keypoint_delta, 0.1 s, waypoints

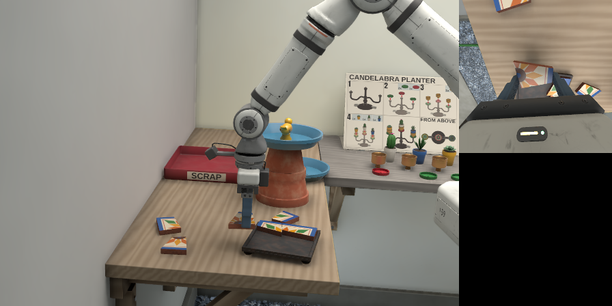R 57 521 1276, 0 100 0, 6 0 100, 70. Camera 597, 1 28 96, 100 -3 0

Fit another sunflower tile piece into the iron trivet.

R552500493448499534553500467
